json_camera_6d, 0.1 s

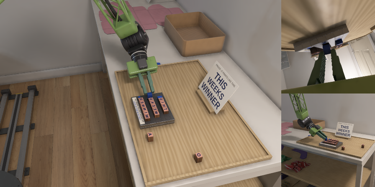R 34 3 912, 25 92 -31, 97 -23 10, 16. Camera 651, -1 -76 -65
{"arm": {"position": [0.034, 0.003, 0.912], "rotation": [-0.019, 0.323, 0.946, 0.968, -0.233, 0.099], "gripper": 0.016}}

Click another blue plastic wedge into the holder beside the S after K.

{"arm": {"position": [0.034, 0.006, 0.912], "rotation": [-0.023, 0.322, 0.946, 0.968, -0.229, 0.102], "gripper": 0.009}}
